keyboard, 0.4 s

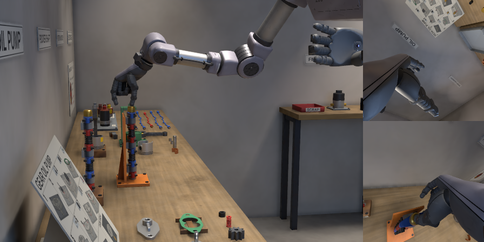R -199 224 1779, -8 99 -15, -85 1 53, 30, tips 14 13 124, 23 73 125, 5 44 74, -11 40 66, -27 38 60. L 316 32 998, -19 -12 -97, 98 -6 -18, 96, tips 15 12 123, 26 -105 124, 5 -106 125, -16 -106 122, -40 -102 103. Base. Camera 504, 0 16 99, 100 0 0

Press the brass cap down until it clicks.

R> r9 s1 x13 thumb 1 5 0
